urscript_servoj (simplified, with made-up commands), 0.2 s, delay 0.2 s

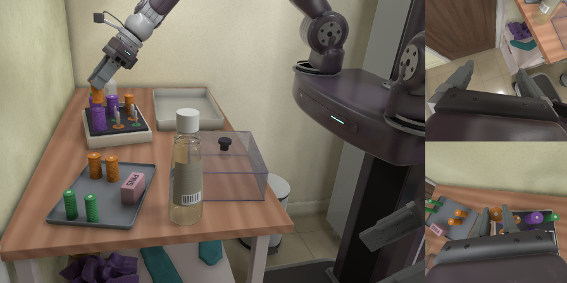R joints 14 41 9 88 79 19 80, 648 -257 180, 65 18 -74, 26 -97 -1, 27. L joints 71 23 25 121 74 45 7, 294 402 131, 63 -27 -73, -50 -86 -11, 94. Torso joints 655. Camera 591 657 440, -25 -87 -43, -97 25 5
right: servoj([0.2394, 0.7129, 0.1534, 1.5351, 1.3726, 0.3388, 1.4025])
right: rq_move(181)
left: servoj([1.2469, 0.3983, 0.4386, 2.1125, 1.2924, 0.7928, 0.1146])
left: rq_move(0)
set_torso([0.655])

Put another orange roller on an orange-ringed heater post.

right: servoj([0.3216, 0.7811, 0.1478, 1.4672, 1.3758, 0.3191, 1.4202])
right: rq_move(196)
